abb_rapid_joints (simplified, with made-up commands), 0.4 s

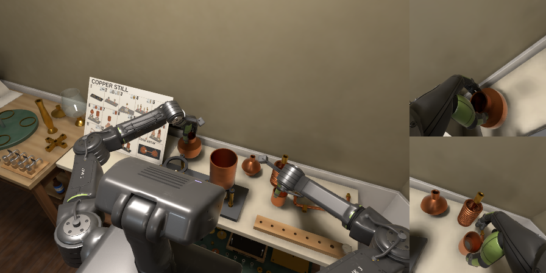R joints 95 45 -102 106 -126 68 -88, 557 -174 89, 5 15 -99, 95 -30 0, 64, tips 14 7 124, 23 87 125, 7 86 125, -10 40 66, -21 39 59. L joints 84 40 -78 78 60 -69 41, 647 240 119, -1 1 -100, -100 -2 1, 46, tips 16 -16 124, 24 -77 125, 5 -77 125, -10 -41 57, -21 -40 52. Torso joints 410. Base. Camera -141 -159 909, 69 29 -67, 39 -92 1
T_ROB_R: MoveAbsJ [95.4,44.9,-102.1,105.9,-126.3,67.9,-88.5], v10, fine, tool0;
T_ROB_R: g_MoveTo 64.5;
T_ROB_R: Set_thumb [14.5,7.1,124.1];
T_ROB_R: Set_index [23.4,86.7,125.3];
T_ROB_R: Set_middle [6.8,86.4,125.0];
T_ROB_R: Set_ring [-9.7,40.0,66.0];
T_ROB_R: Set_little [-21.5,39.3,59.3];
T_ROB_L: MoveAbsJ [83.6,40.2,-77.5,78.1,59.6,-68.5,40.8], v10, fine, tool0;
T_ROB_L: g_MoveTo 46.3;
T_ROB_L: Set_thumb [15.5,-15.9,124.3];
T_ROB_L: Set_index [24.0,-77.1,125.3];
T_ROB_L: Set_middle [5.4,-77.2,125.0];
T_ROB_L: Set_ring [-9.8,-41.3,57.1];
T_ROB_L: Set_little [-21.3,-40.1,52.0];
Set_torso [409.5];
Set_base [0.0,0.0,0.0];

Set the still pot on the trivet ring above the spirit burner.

T_ROB_R: MoveAbsJ [94.8,44.9,-102.4,105.9,-127.1,67.5,-88.0], v10, fine, tool0;
T_ROB_R: Set_thumb [14.6,7.2,124.1];
T_ROB_R: Set_index [23.4,86.9,125.2];
T_ROB_R: Set_middle [6.8,86.6,125.0];
T_ROB_R: Set_ring [-9.7,39.9,65.9];
T_ROB_R: Set_little [-20.8,39.2,58.5];
T_ROB_L: MoveAbsJ [91.0,41.7,-73.4,82.7,64.0,-79.3,40.2], v300, fine, tool0;
T_ROB_L: g_MoveTo 31.8;
T_ROB_L: Set_thumb [17.6,-47.9,116.3];
T_ROB_L: Set_index [22.2,-60.6,122.3];
T_ROB_L: Set_middle [5.4,-61.0,120.1];
T_ROB_L: Set_ring [-10.7,-43.7,55.4];
T_ROB_L: Set_little [-21.6,-41.6,50.5];
Set_torso [415.1];
